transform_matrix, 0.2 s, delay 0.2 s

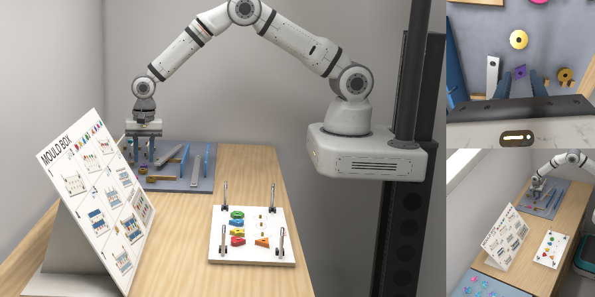R 690 67 42, 0 0 -100, 99 16 0, 34. Base. Camera 431 1720 537, 1 -96 -27, -100 -2 4
matrix: -0.158 0.987 0.002 0.690 0.987 0.158 0.003 0.067 0.002 0.003 -1.000 0.042; gripper: 0.034
base: 0.000 0.000 0.000

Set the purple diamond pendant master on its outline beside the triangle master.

matrix: -0.140 0.990 0.001 0.689 0.990 0.140 0.003 0.068 0.003 0.001 -1.000 0.024
